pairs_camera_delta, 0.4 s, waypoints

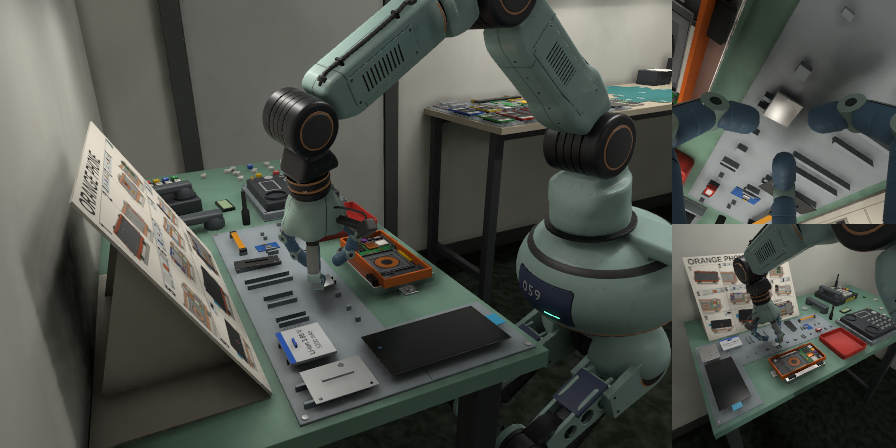R -22 72 774, 9 79 60, -89 33 -30, 37, tips 0 -27 132, 23 13 133, -23 13 133. Base. Camera 394, -4 -92 -38

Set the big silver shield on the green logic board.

position x=+2 y=+22 z=+14 rotation rx=+0.9 ry=+1.8 rz=+1.8 grip=-1 thumb thumb_x=+0 thumb_y=+0 thumb_z=+0 index index_x=+0 index_y=+0 index_z=+0 middle middle_x=+0 middle_y=+0 middle_z=+0 | base forward=+0 left=+0 turn_left=+0.0
